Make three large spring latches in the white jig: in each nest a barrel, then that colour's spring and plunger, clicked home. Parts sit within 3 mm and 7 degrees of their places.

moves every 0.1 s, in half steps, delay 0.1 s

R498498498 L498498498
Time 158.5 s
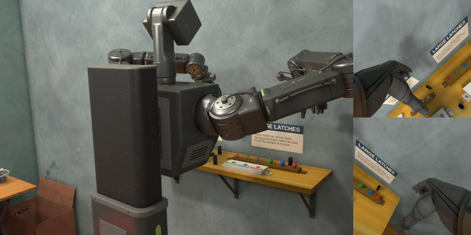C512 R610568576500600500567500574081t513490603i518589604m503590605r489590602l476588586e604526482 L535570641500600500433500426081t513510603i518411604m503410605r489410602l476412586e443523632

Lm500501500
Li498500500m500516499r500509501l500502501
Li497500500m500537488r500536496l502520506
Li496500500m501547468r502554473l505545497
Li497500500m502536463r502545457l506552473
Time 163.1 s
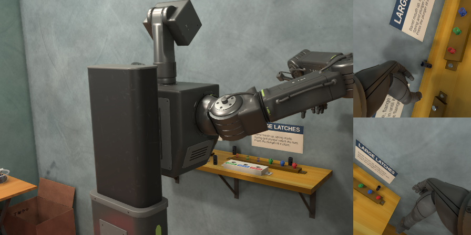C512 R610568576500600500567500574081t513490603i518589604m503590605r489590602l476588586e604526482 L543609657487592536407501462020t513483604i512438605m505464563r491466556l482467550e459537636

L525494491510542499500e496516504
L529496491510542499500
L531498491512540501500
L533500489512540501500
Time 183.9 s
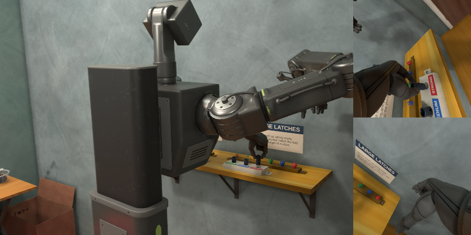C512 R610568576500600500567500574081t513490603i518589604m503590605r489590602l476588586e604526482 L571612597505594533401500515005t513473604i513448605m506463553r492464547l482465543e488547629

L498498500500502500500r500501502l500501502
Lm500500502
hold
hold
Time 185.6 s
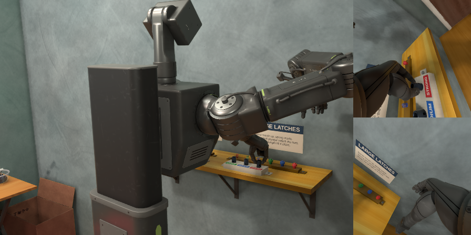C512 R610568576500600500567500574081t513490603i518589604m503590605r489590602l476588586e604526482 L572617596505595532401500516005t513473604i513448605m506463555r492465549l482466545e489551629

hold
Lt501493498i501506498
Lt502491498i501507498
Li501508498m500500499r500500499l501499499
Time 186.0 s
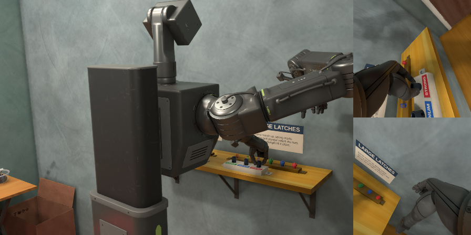C512 R610568575500600500567500574081t513490603i518589604m503590605r489590602l476588586e604526482 L572617596506595532401501516005t512473604i513448605m506463555r492465549l482466545e489552629

Lt502489497i502509497
Lt501495499i501505499
Lt499500500i500500499m500500501r500500501l500501501
L498498500t499501500i499499500m500500501r500500501l499501501
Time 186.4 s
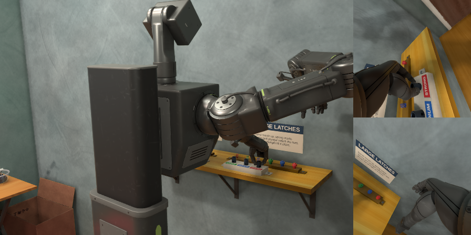C512 R610568575500600500567500574081t513490603i518589604m503590605r489590602l476588586e604526482 L572617596506595532401501516005t513473604i513448605m506463555r492465548l482465544e489552629

Lt500502500i500498500l500501501
L498492500t500502499i500498500
L498482500t500503500i500497500
L499470510t500503500i499496500m500500501
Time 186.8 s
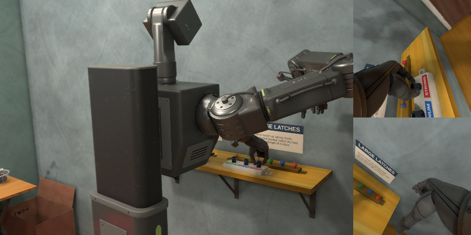C512 R610568576500600500567500574081t513490603i518589604m503590605r489590602l476588586e604526482 L572617596506595532401501516009t512476604i513446605m506463556r492465549l482466545e489551629

L503460526m500500502r500501502l500500501
L506462553i500498500r500501504l500501502e481468508
L512474580t500501500m499500502l501502502e477474510
L514492594502498500500r500501504l501501502e477484510
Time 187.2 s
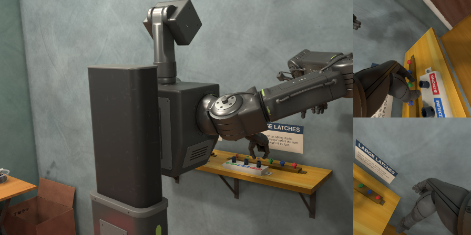C512 R610568575500600500567500574081t513490603i518589604m503590605r489590602l476588586e604526482 L573611602506595532401501516013t512478604i513443605m506463557r492466552l482467546e486546631

L514506594m499500502r500500502
L510516575504498500500m500500502r500500502l500500501
L505520549l500500501
L502518522m500500502l500500501
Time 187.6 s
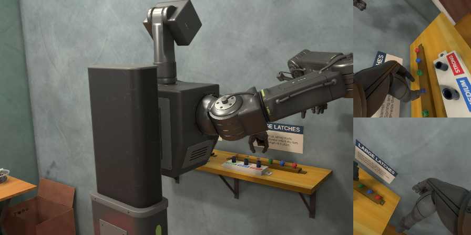C512 R610568576500600500567500574081t513490603i518589604m503590605r489590602l476588586e604526482 L576612617505594533401500515014t512479604i513442605m505463559r492466555l482468548e484547632

L499510508502500498500m500500502
Ll500500501
L498500500
Lm500500501l500499501
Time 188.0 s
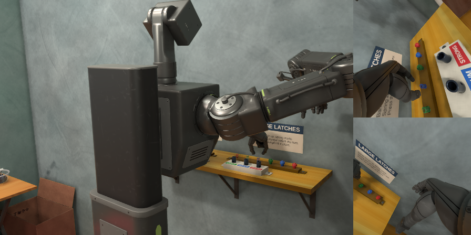C512 R610568576500600500567500574081t513490603i518589604m503590605r489590602l476588586e604526482 L576614619505594534401500515013t512479604i513442605m505463561r492466555l482468549e484548632

hold
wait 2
L498510498t500495500i500504500
L498522498
L498530498i500505500
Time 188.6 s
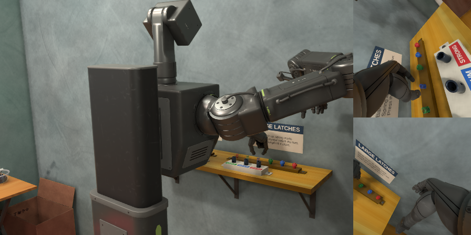C512 R610568576500600500567500574081t513490603i518589604m503590605r489590602l476588586e604526482 L576617619505594534401500515008t512475604i513445605m505463562r492466556l482467550e484549632

L498530500t500496500i500505500
L498522500t500496500i500505500
L496514500t500496500i500505500
L496506500t500496500i500505500
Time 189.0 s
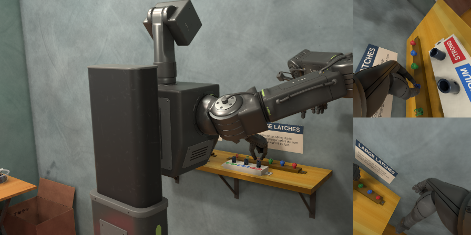C512 R610568576500600500567500574081t513490603i518589604m503590605r489590602l476588586e604526482 L576620619505594534401500515002t512471605i513450606m505463562r492466556l482467550e484552631

Lt501500500i500503500
Lt501496498i501505498m500500499r500500499l500500499
Lt501494498i501506498m500500497r500500497l500500498
Lt500492498i501507498
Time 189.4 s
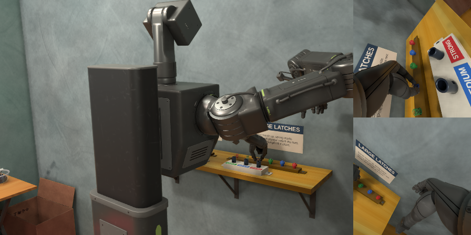C512 R610568576500600500567500574081t513490603i518589604m503590605r489590602l476588586e604526482 L576621619505594534401500515001t513471604i513452605m505463561r492466554l482467549e484552631

Lm500500497l501500498
Lm500500497r500500498l501500498
L498498500r500500498
L498490500
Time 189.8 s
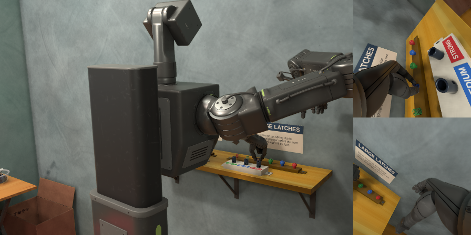C512 R610568576500600500567500574081t513490603i518589604m503590605r489590602l476588586e604526482 L576621619505594534401500515001t512470604i513451606m505463557r492466552l483467547e484552631

L498476498t501494498m500500498r499499498l500499499
L491454493
L482438482e490454503
L462438464e477456508
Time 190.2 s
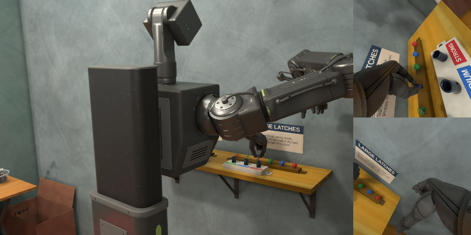C512 R610568576500600500567500574081t513490603i518589604m503590605r489590602l476588586e604526482 L575614618505594534401500515001t512471604i513452606m505463556r491465550l482466546e483548632

L443450448500500502500
L434472437
L436492441
L451508455
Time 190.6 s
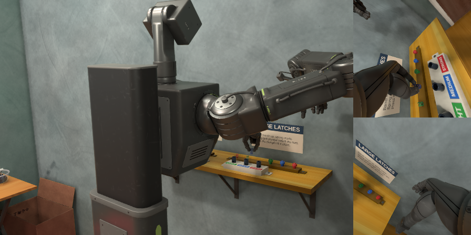C512 R610568575500600500567500574081t513490603i518589604m503590605r489590602l476588586e604525482 L564608607505594534401500515001t512471604i513452606m505463556r491465550l482466546e478544634

L469514471
L486512484
L493506493
hold
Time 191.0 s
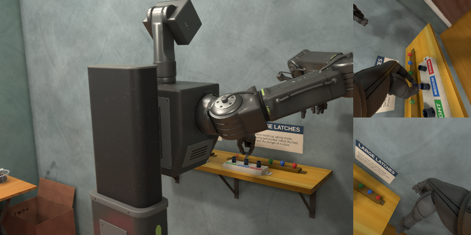C512 R610568576500600500567500574081t513490603i518589604m503590605r489590602l476588586e604525482 L562610605505594534401500515001t512471604i513452606m505463556r491465550l482466546e477546634

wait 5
L498500500
L498504500498500498500
L498508500498500496500
L498510500
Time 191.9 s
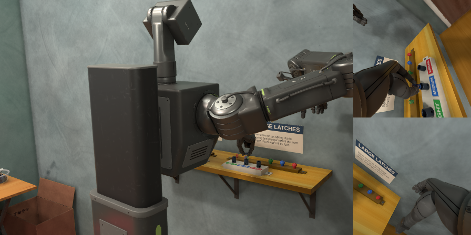C512 R610568576500600500567500574081t513490603i518589604m503590605r489590602l476588586e604525482 L561611605505594533401500515001t512471604i513452606m505463556r491465550l482466546e476547634

L498510500
L498510500
L498508498
L498506498
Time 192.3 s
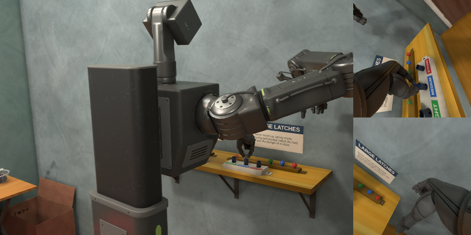C512 R610568576500600500567500574081t513490603i518589604m503590605r489590602l476588586e604525482 L561613605506594533401501515001t512471604i513452606m505463556r491465550l482466546e476548634

hold
L498500500
hold
hold
Lt501497499i501503499
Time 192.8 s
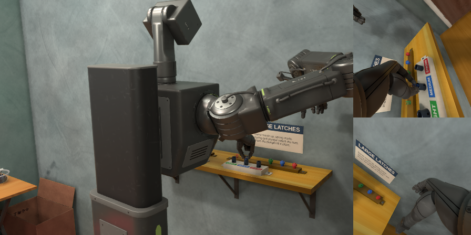C512 R610568576500600500567500574081t513490603i518589604m503590605r489590602l476588586e604525482 L562613605506594533401501515001t512471604i513452606m505463556r491465550l482466546e476549634

L498496500t500499500i500501500
Lt500501500i500499500
L498494500t500502500i500498500
L499488506t500502500i500498500
L502480516t500503500i499497500e494480501
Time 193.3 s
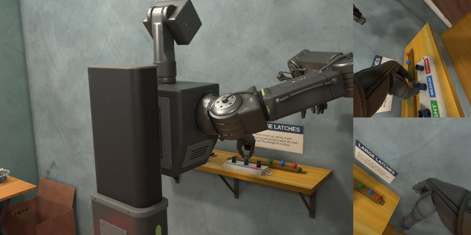C512 R610568576500600500567500574081t513490603i518589604m503590605r489590602l476588586e604525482 L562613605506594533401501515004t512473604i513450606m505463556r491465550l482466546e476548634

L509478547t500505500i499493500m500500502r500500502l500500501e490476501
L516482576i499494499r500501503l500501502
L520498597r500502503l500501503
L522510601502500500500i500499500m500500502r500501503
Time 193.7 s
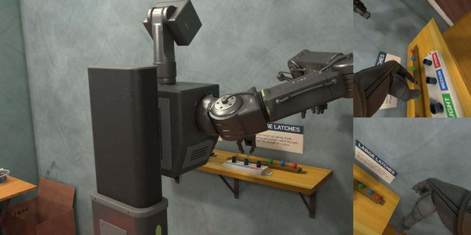C512 R610568576500600500567500574081t513490603i518589604m503590605r489590602l476588586e604526482 L565610618506594533401501515012t512477604i512444605m505463557r491467553l482467548e474545635

L516522578l500501502
L509526547m500500502l500500501
L502518518502500500500m500500502r500500501
Ll501500501
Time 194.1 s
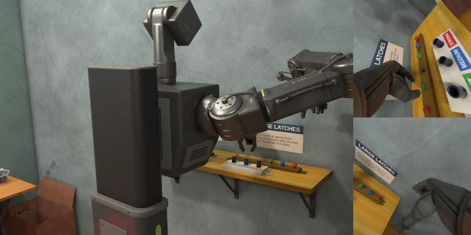C512 R610568576500600500567500574081t513490603i518589604m503590605r489590602l476588586e604526482 L567614626506594534401500515012t512478604i513443606m505463560r491467555l482467549e473547635

L498502500m500500502
hold
Lm500500502
hold
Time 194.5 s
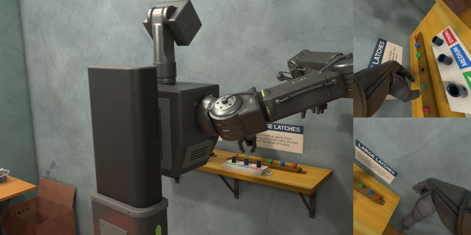C512 R610568576500600500567500574081t513490603i518589604m503590605r489590602l476588586e604526482 L567614626505594534401500515012t512478604i513444606m506463562r491467555l482467550e474547635

hold
L498510498
L498522498
L498530500500500502500
L498530500
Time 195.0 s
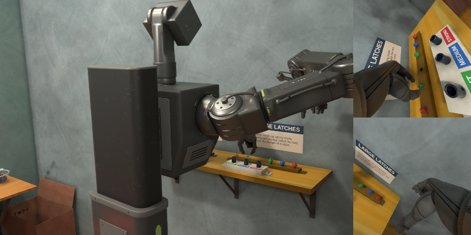C512 R610568576500600500567500574081t513490603i518589604m503590605r489590602l476588586e604526482 L567618626505594534401500515012t512478604i513444606m506463562r491467555l482467550e474549635

L496524500e506510499
L498514498e504502498
L498506498
hold
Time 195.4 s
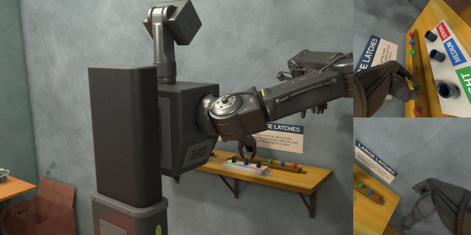C512 R610568576500600500567500574081t513490603i518589604m503590605r489590602l476588586e604526482 L567621626505594534401499515012t512478604i513444606m506463562r491467555l482467550e475550635

hold
hold
Li500500499
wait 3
Lt500497500i500501501
Lt500495500i500503501
Li500504500
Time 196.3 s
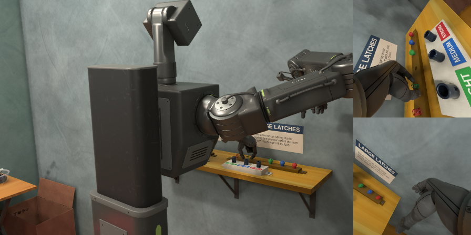C512 R610568576500600500567500574081t513490603i518589604m503590605r489590602l476588586e604526482 L567621626505594534401499515010t512477604i513444605m506463562r491467555l482467550e475550635

Lt500495500i500506500
Lt500496500i500506500
Lt500496500i500505500
L498500500t500496500i501507500
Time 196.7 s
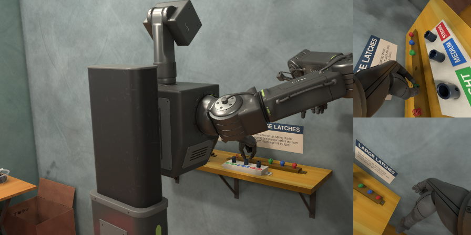C512 R610568576500600500567500574081t513490603i518589604m503590605r489590602l476588586e604526482 L567621626505594534401500515002t512471605i513449606m506463562r491467555l482467550e475550635

Lt501498500i501505499
Lt501494498i502508497m500500498r500499499l500500499
Li501507497m500500497r500500498l500500498
Lt500494498i500505498r500500497
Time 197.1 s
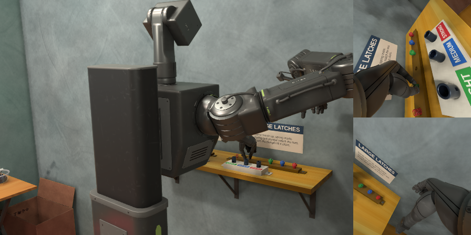C512 R610568576500600500567500574081t513490603i518589604m503590605r489590602l476588586e604526482 L567621626505594534401500515001t513471605i514452607m506463561r491466555l482467550e475550635

Li500505498m500500497l501500498
Lt500494498i501506498r500500498l501500498
Lt501494498m500500497r500499498
hold
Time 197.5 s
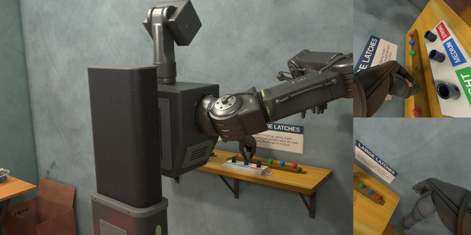C512 R610568576500600500567500574081t513490603i518589604m503590605r489590602l476588586e604526482 L567621626505594534401500515001t512470604i513451606m506463558r492466552l483467547e475550635

Ll500499499
L498498500r500499499
L498490500l500499499
L496478498t501495499i501506498
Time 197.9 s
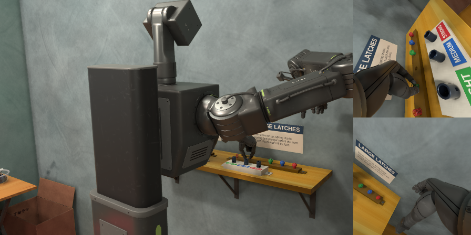C512 R610568576500600500567500574081t513490603i518589604m503590605r489590602l476588586e604526482 L567621626505594534401499515001t513470604i513451606m506463556r492465550l482466546e475550635

L491456493t501496499i501505498
L480438484
L459438468t501495498
L439450449m500500501
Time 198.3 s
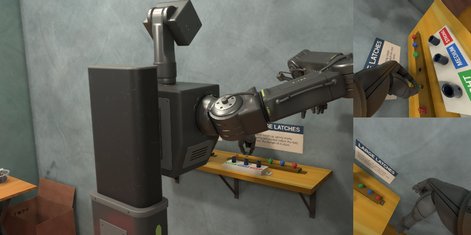C512 R610568576500600500567500574081t513490603i518589604m503590605r489590602l476588586e604526482 L565613625505594534401500515001t513471605i513452606m506463556r492465550l482466546e472545635

L428472440e453488509
L430492442e459496508
L448506456498500500500e473506505
L467516472t500494499e486510503
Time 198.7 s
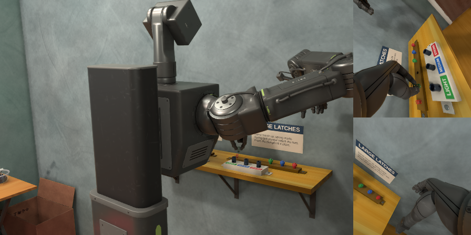C512 R610567576500600500567500574081t513490603i518589604m503590605r489590602l476588586e604525482 L554609615505594534401500515001t513471604i513451605m506463557r492465550l482466546e464544637

L483512486i501506498m500500499
Li500505499
Lt501495499
hold
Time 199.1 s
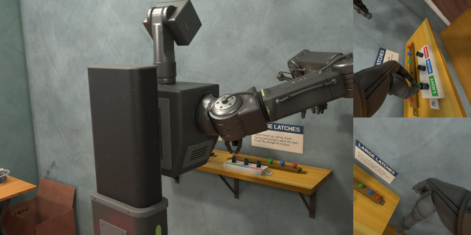C512 R610568576500600500567500574081t513490603i518589604m503590605r489590602l476588586e604526482 L551611613505594534401500515001t512470604i513451606m506463556r492465550l482466546e463545637

hold
Li501505498m500500501
hold
hold
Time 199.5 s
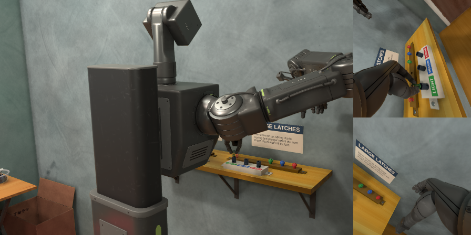C512 R610568576500600500567500574081t513490603i518589604m503590605r489590602l476588586e604526482 L551611613505594534401500515001t513471605i513451606m506463557r492465550l482466546e463545637

L498502500
L498504500500500502500
L500508500
L500508498
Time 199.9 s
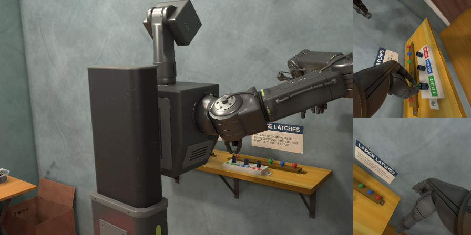C512 R610568576500600500567500574081t513490603i518589604m503590605r489590602l476588586e604526482 L551611613504594533401499515001t513471605i513451606m506463557r492465550l482466546e464545637

L498510498
L498510498
L498508500
L498504500
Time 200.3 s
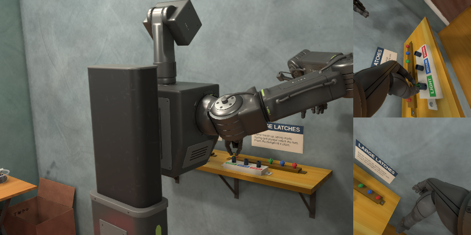C512 R610568576500600500567500574081t513490603i518589604m503590605r489590602l476588586e604526482 L551613613504594533401499515001t513471605i513451606m506463557r492465550l482466546e464546637

hold
hold
Lt500496499i500503499
L498496500t500499500i500501500
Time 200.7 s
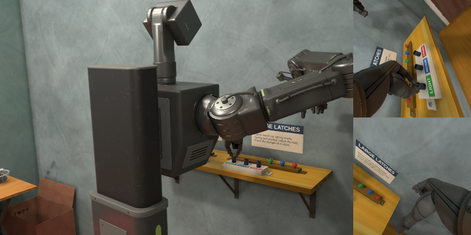C512 R610568576500600500567500574081t513490603i518589604m503590605r489590602l476588586e604526482 L551613613504594533401499515001t513471605i513451606m506463557r492465550l482466546e464547637

Lt500501500i500499500
L498494500t500501500i500499500
L500488504t500502500i500498500
L504480515t500503500i500497500
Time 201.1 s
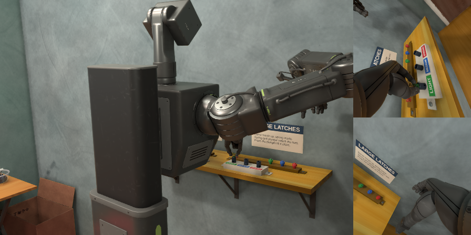C512 R610568576500600500567500574081t513490603i518589604m503590605r489590602l476588586e604526482 L551613613504594533401499515003t512472605i513450606m506463557r492465550l482466546e464546637

L513478544t500506500i499494500m500500501r500500501l500500501
L520484573m500500502r500500502l500501502
L526498595e496486500
L526512597502500498500t500501500m500500502r500500502l500501502
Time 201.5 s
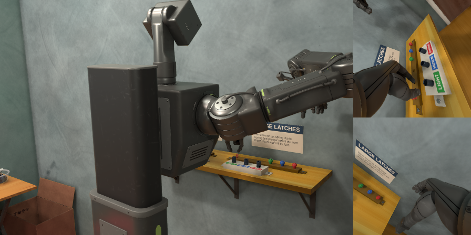C512 R610568576500600500567500574081t513490603i518589604m503590605r489590602l476588586e604526482 L554610624504594533401499515012t512478605i512444606m506463559r492465552l482467547e463544637

L520522575l500501502
L511524543m499500502r500500502l500500501
L502518518l501500501
L499510506l501500501
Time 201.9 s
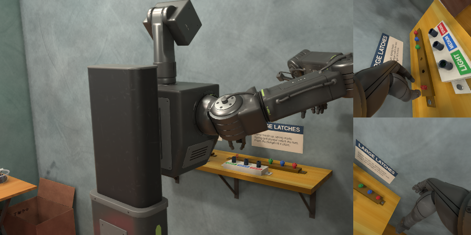C512 R610568576500600500567500574081t513490603i518589604m503590605r489590602l476588586e604526482 L557614634504594534401499515012t512478605i512444606m505463561r492465553l482467549e464545637

L498502500500500498500m500500501r500500501
Ll500500501
Lr500501501
hold
